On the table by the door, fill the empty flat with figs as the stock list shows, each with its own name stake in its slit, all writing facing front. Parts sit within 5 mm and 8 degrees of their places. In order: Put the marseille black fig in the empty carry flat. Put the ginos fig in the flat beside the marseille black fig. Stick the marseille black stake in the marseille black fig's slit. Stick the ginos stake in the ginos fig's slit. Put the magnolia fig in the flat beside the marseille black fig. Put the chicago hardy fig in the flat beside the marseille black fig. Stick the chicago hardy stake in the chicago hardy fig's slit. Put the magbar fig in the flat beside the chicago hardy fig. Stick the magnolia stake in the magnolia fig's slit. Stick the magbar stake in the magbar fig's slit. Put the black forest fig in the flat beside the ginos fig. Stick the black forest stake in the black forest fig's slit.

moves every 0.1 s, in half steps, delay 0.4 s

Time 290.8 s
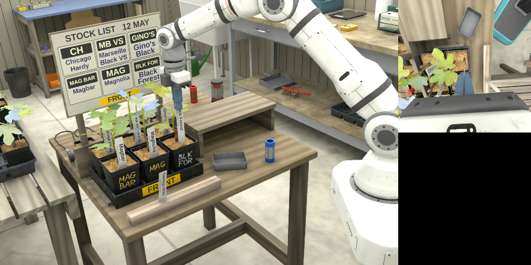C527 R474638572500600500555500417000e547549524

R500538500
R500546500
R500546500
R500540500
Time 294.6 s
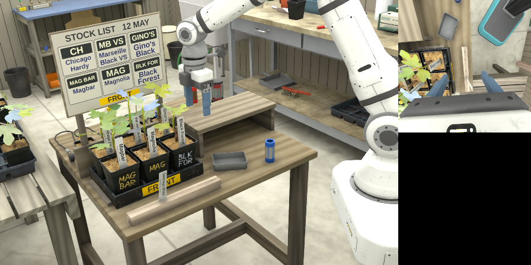C527 R490629547500600500556500417080e564531507

hold
hold
hold
hold
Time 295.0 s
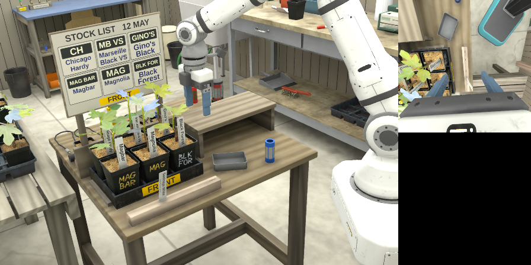C527 R490629547500600500556500417080e564531508

hold
hold
hold
hold
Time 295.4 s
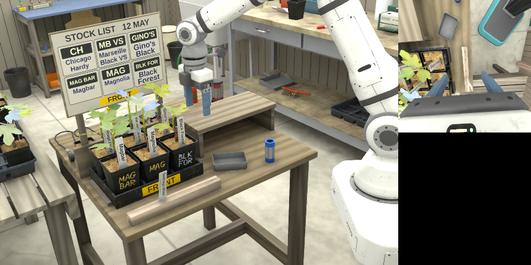C527 R490629547500600500556500417080e564531508

done
